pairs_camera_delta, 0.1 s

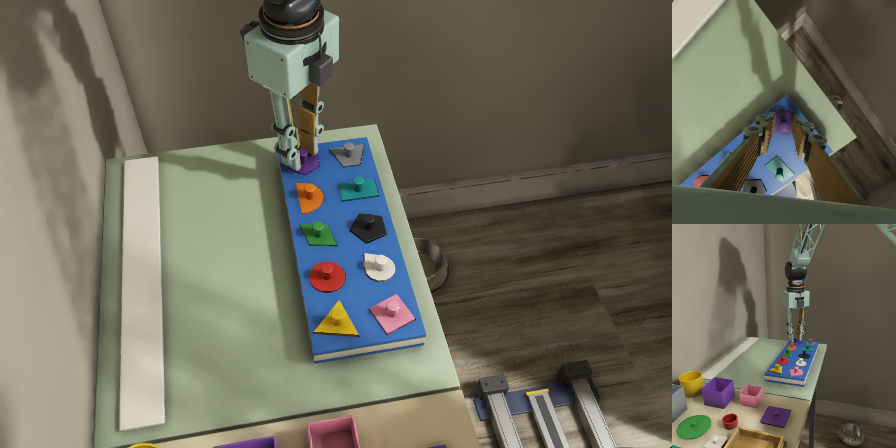R -61 -128 1114, 0 62 78, 61 -62 49, 34. Camera 1644, 0 -62 -79

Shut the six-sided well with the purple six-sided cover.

position x=+0 y=-6 z=-8 rotation rx=+0.1 ry=+0.0 rz=+0.0
